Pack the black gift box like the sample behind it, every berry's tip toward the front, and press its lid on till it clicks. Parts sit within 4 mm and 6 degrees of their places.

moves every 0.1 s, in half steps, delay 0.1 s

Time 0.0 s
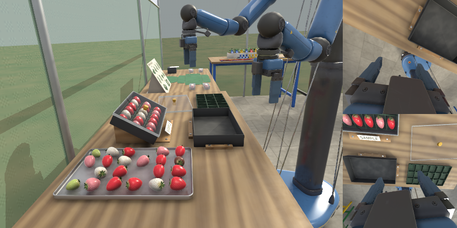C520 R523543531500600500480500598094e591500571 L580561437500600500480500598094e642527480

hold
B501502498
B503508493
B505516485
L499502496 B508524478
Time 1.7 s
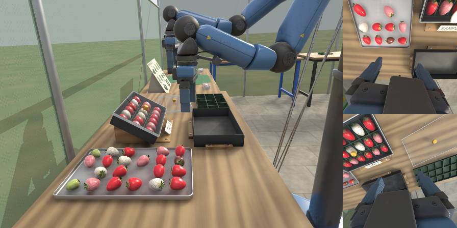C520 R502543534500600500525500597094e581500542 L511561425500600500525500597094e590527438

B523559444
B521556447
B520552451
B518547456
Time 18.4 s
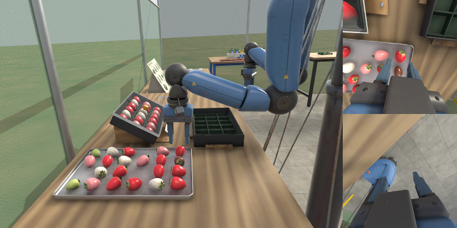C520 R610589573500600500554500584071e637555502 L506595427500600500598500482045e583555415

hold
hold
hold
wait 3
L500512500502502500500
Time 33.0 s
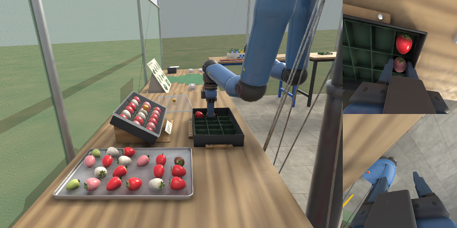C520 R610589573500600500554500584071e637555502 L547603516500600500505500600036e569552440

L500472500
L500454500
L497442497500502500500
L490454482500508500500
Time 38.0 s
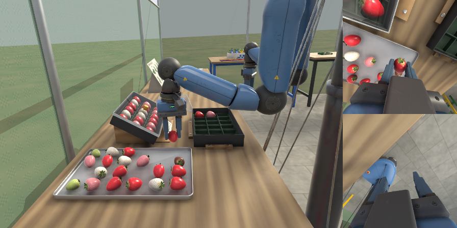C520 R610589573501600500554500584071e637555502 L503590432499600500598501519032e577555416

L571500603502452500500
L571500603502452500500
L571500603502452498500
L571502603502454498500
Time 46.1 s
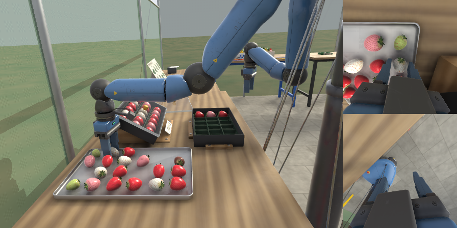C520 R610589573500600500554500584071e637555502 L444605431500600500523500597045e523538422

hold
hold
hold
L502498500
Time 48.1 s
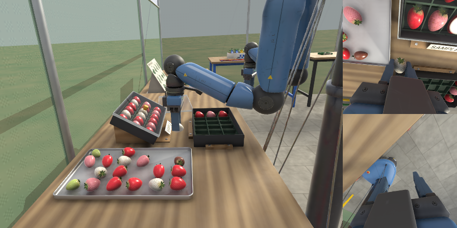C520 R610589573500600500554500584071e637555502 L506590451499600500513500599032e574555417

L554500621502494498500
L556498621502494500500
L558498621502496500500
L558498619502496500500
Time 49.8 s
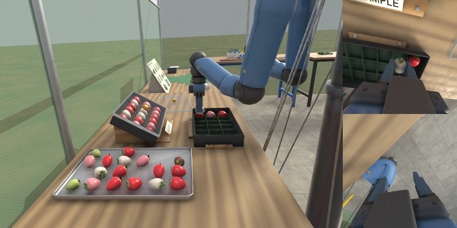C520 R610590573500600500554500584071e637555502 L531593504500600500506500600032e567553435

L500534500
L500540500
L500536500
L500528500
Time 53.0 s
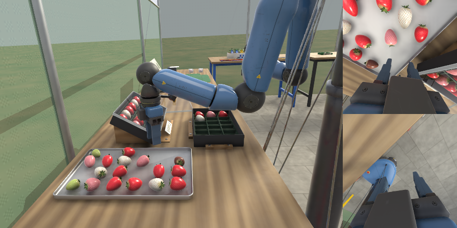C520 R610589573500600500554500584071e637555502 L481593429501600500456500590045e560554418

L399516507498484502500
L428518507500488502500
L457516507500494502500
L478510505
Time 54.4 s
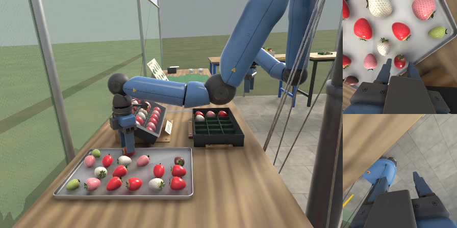C520 R610589573500600500554500584071e637555502 L460601430500600500445500583045e539547421

L500520500
L500510500500500500486
L500502500
hold
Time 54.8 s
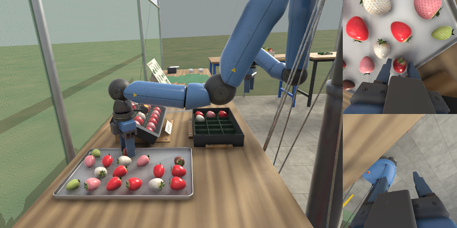C520 R610589573500600500554500584071e637555502 L460605430500600500445500583045e539547421

L502500500
hold
L500500500
L500498500
L500488500
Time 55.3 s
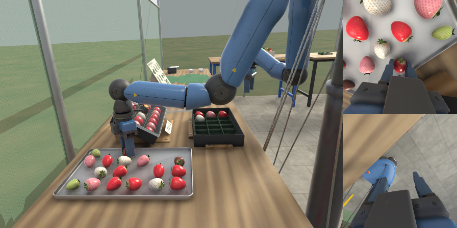C520 R610589573500600500554500584071e637555502 L460605430500600500445500583032e539547421

L500472500
L504450501
L515436501500502500500
L540444504500506500500
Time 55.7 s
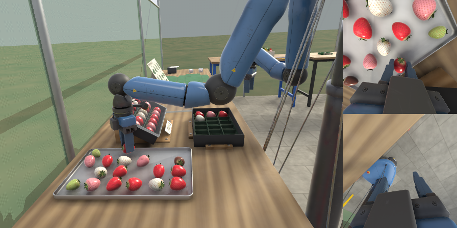C520 R610589573501600500554500584071e637555502 L460599430500600500445500583032e539547421

L567460506500510500500
L592478511500514498500
L612494517500518498500
L617502530500518500500
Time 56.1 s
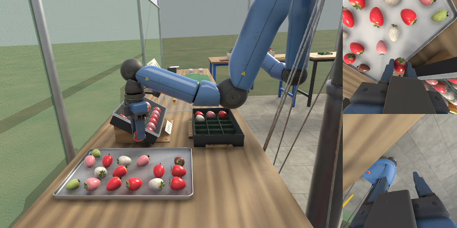C520 R610589573501600500554500584071e637555502 L474589431500600500451500587032e550551420

L612504546500520500500
L598506567500520498500
L584506586500518498500
L574504597502518498500
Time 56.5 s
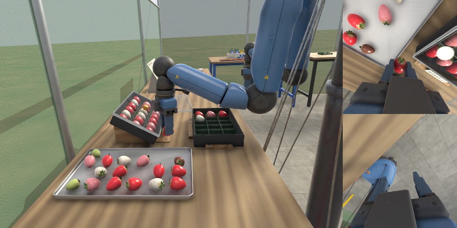C520 R610589573500600500554500584071e637555502 L498590441499600500464500593032e571555418

L571502602502520498500
L573500601502520500500
L573500601502518500500
L575500601502518500500
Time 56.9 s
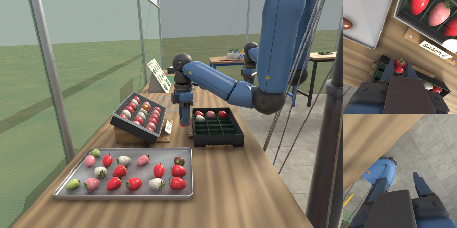C520 R610589573501600500554500584071e637555502 L514590463500600500478500598032e575555417

L575500601500518498500
L574498599500520498500
L574498597502520500500
L571504591502516500500
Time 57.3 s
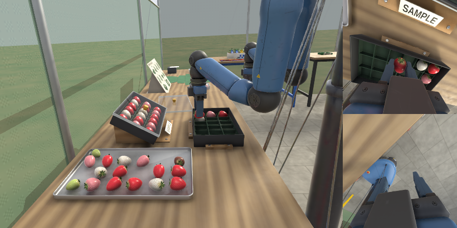C520 R610589573501600500554500584071e637555502 L531590485500600499493501600032e573555421

L564510580502514498500
L547512557502512498500
L528512537
L514508517502502500500
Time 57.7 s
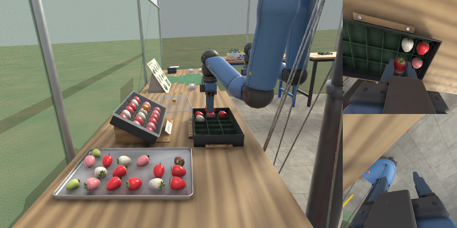C520 R610590573500600500554500584071e637555502 L544592501500600499504501600032e571554429

L505504505502502500500
hold
hold
hold
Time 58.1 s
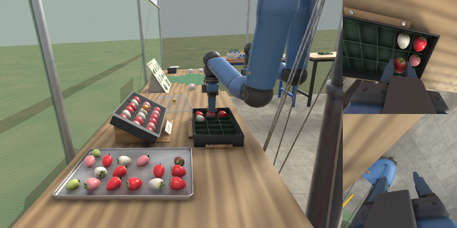C520 R610589573500600500554500584071e637555502 L546593503500600500505500600032e571554430

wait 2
L500516500
L500532500
L500538500
L500536500
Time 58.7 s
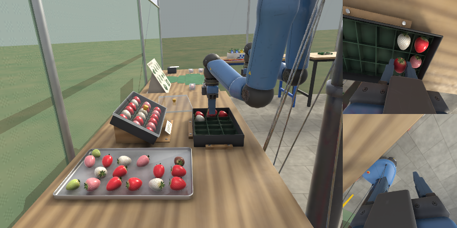C520 R610589573500600500554500584071e637555502 L546597504500600500505500600032e572554430

L500528500
L500518500
L500510500
L500502500500500500504
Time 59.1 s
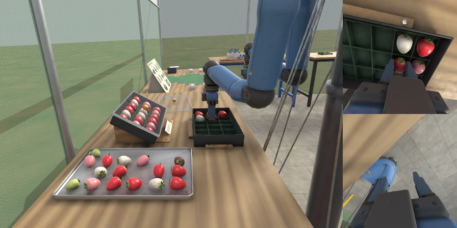C520 R610589573500600500554500584071e637555502 L546603504500600500505500600032e572554429

hold
L500500500
hold
L500496500
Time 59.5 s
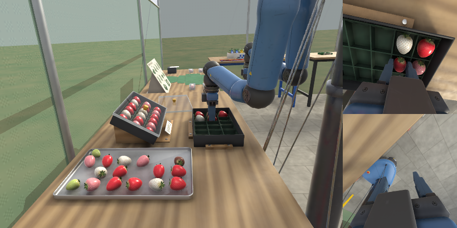C520 R610589573500600500554500584071e637555502 L546603504500600500505500600036e572554429

L500484500
L500470498
L497456497500502500500
L494450489500508500500
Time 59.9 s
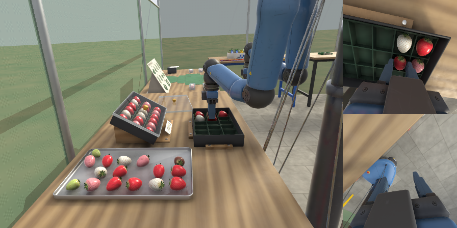C520 R610589573500600500554500584071e637555502 L546600503500600500505500600036e572554429

L477464468500526500500
L459486441500544500509
L441496416500560500500
L430500402498572500500
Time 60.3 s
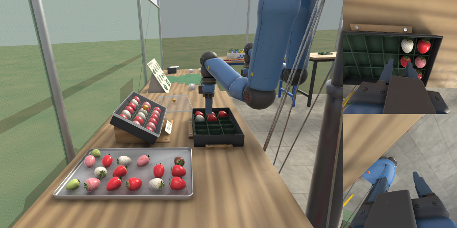C520 R610590573500600500554500584071e637555502 L541593496500600500525500597036e572555425

L427500397498576500500
L427500399500576500500
L430500400498576502500
L432502402498574502500
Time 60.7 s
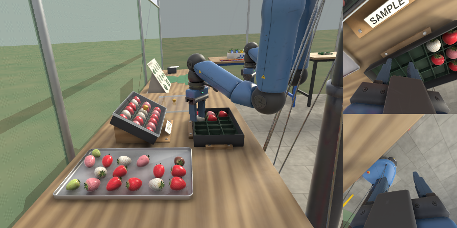C520 R610589573500600500554500584071e637555502 L525592474501600501573499569045e576555417

L432502402498572500500
L432500402498572502500
L430500400498574502500
L427500399498576500500
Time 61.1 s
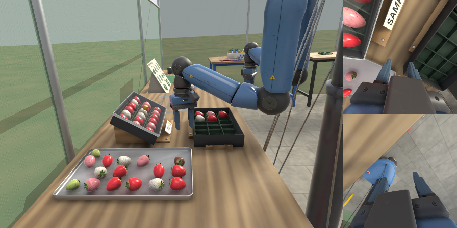C520 R610589573500600500554500584071e637555502 L510592453500600501598499519045e578555416

L422500402498578500500
L412500404498578502500
L409504409498578502500
L411512417498574502500
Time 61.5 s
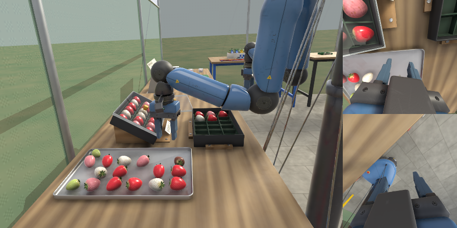C520 R610589573500600500554500584071e637555502 L493593431500600501592500461045e568555418

L424518432498560502500
L449520454498542500500
L472516475498524500500
L488508490
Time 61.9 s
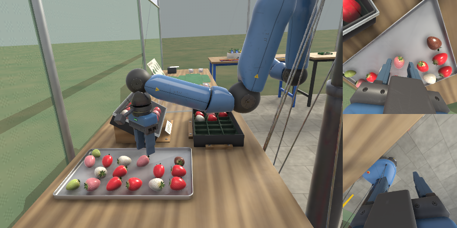C520 R610589573500600500554500584071e637555502 L478596417500600501568500426045e555553416

hold
hold
hold
hold
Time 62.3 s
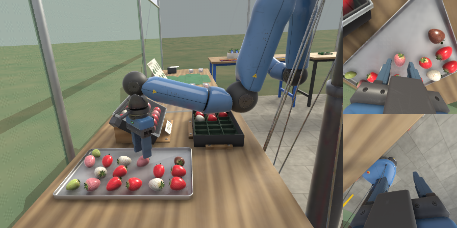C520 R610589573500600500554500584071e637555502 L476597415500600500562500422045e554552416

hold
hold
L500512502500502500500
L500526502500504500500
L500530500
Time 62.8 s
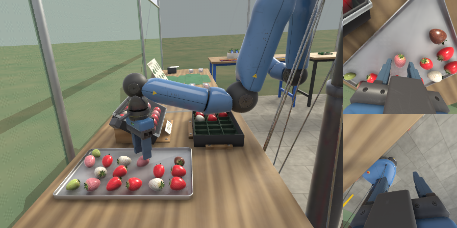C520 R610589573500600500554500584071e637555502 L476599415500600500562500421045e554552416

L500526500
L500518500
L500512500500500500486
hold
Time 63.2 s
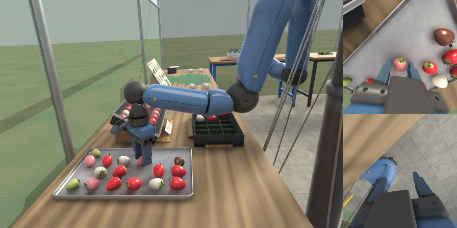C520 R610589573500600500554500584071e637555502 L475605415500600500561500421045e555553416

L500500500
hold
hold
hold
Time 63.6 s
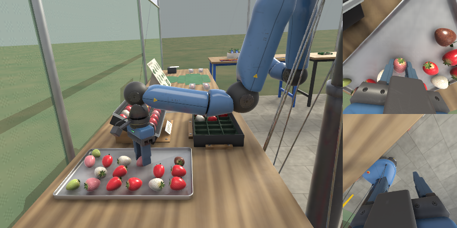C520 R610589573500600500554500584071e637555502 L475605415500600500561500421033e555553416

L500498500
L500486500
L500470500
L505450503500496502500
L513436512500492500500
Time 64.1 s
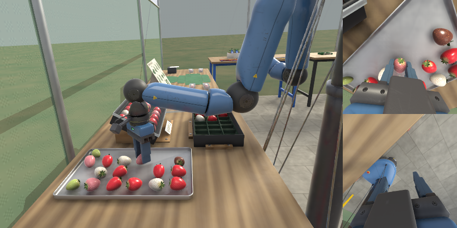C520 R610589573500600500554500584071e637555502 L475602415500600500561500421032e555552416

L529444531500478500500
L547462549500460500500
L568484569500444498500
L581498583500434500500
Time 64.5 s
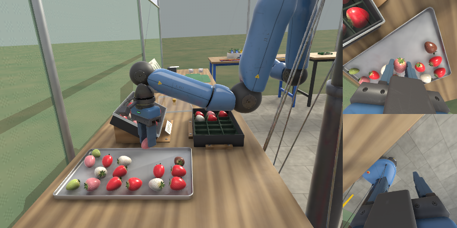C520 R610589573501600500554500584071e637555502 L482590421499600500574500433032e559553417

L586502588500430500500
L587504590502430500500
L587504590502428500500
L587502590502428500500
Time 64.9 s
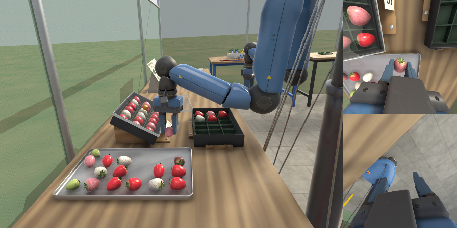C520 R610589573501600500554500584071e637555502 L500590441499600499598501479032e573555417

L585500590502428500500
L587500590502428498500
L587502590502428498500
L587502592502428500500
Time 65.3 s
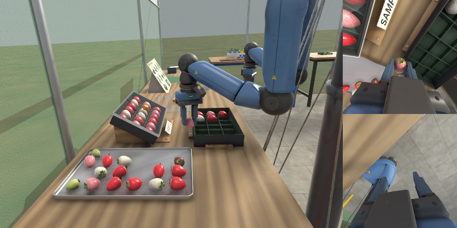C520 R610589573501600500554500584071e637555502 L517590458499600499596501527032e580555414

L587502592502428500500
L587500590502428500500
L587500592502428498500
L585500590503430497500
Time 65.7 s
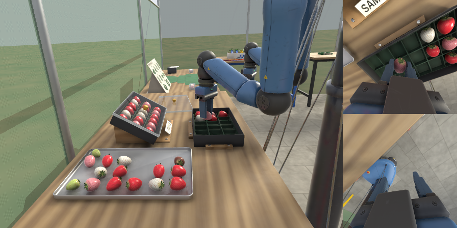C520 R610589573501600500554500584071e637555502 L539590480499600499562502578032e577555415

L579504585502434500500
L571506575502442500500
L553510556502458498500
L532514534502474498500
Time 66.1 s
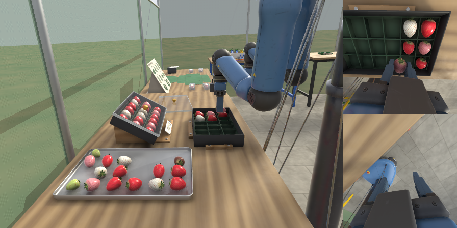C520 R610590573501600500554500584071e637555502 L556591498499600499517501598032e574555424

L514510516502488500500
L503502505
hold
hold
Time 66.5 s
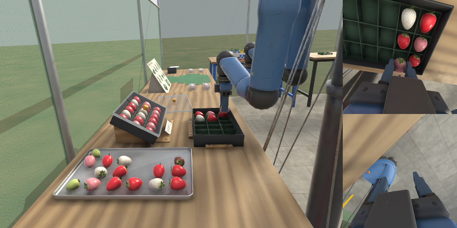C520 R610589573500600500554500584071e637555502 L560593503500600500505500600032e574554427

hold
hold
hold
L500516500
L500534500
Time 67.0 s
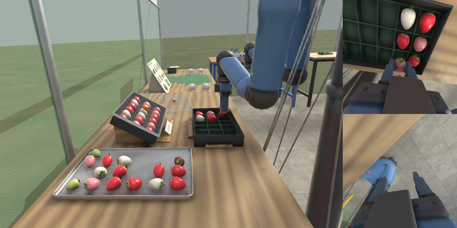C520 R610589573500600500554500584071e637555502 L560593503500600500506500600032e574554427

L500540498
L500536498
L500528500
L500518500
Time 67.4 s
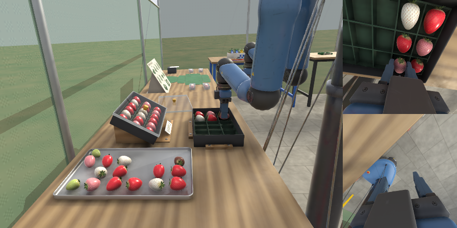C520 R610589573500600500554500584071e637555502 L560602503500600500506500600032e575555425

L500510500
L500504500500500500504
hold
hold
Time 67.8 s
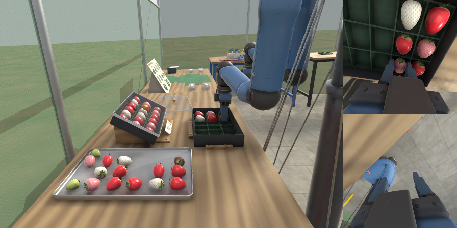C520 R610589573500600500554500584071e637555502 L560604503500600500506500600032e575555425

hold
L500496500
L502486500
L500472500
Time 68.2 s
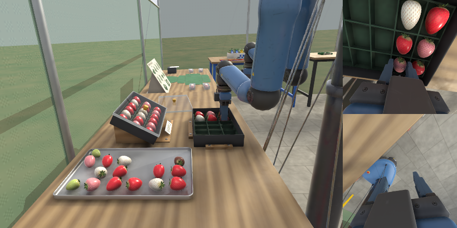C520 R610589573500600500554500584071e637555502 L560603503500600500506500600036e575555425

L497458497
L496450491
L484464471
L470484447500500500509
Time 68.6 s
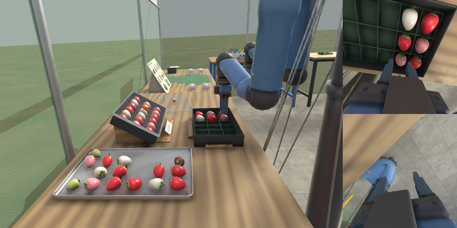C520 R610590573500600500554500584071e637555502 L560595502500600500506500600036e574555426

L455494422
L443498404
L439500394
L438502392
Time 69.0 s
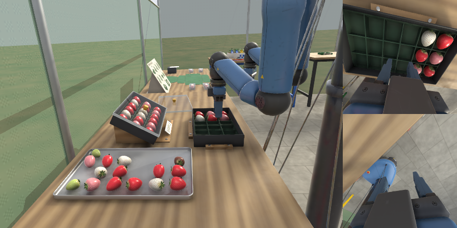C520 R610589573500600500554500584071e637555502 L548592483500600501506499600045e577555414

L436502393498502500500
L437500395
L436500393
L434500393
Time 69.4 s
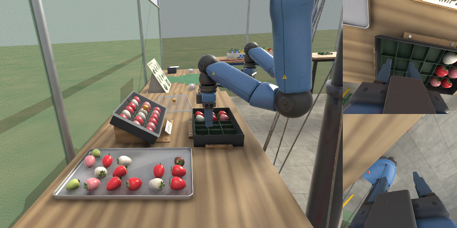C520 R610589573500600500554500584071e637555502 L536592462501600501506499600045e587554404

L432500394
L432502394
L434502393
L434500391
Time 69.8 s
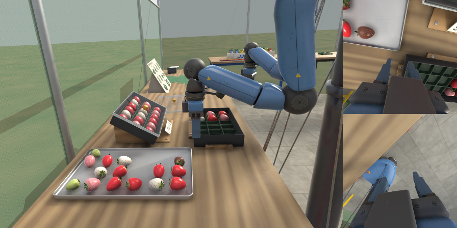C520 R610589573500600500554500584071e637555502 L520593436501600501506499600045e593553409

L436500389
L442502390
L455510393498502500500
L469518400
